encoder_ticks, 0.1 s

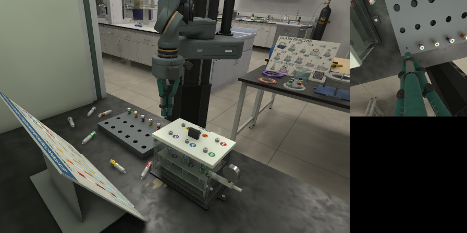R joints 52 -34 36 142 -2 3 4, 386 -199 130, 0 0 -100, -36 -93 0, 11. Torso joints 866. Camera 1062 -300 485, -86 17 -48, 17 98 5
2636,1664,2454,3661,2023,2079,2094,11,866

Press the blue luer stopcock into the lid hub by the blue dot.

2465,1918,2380,3708,2017,2110,2002,0,866
